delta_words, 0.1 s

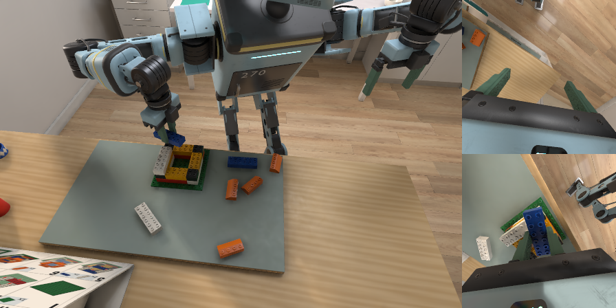R -191 556 531, 0 100 0, 46 0 89, 30. L 412 404 559, 0 100 0, 97 0 24, 110. Base. Camera 683, 0 77 63, 100 0 0

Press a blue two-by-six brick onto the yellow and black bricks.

R right 16 down 10 away 5 ccw 16 close 10 L right 0 B500500500
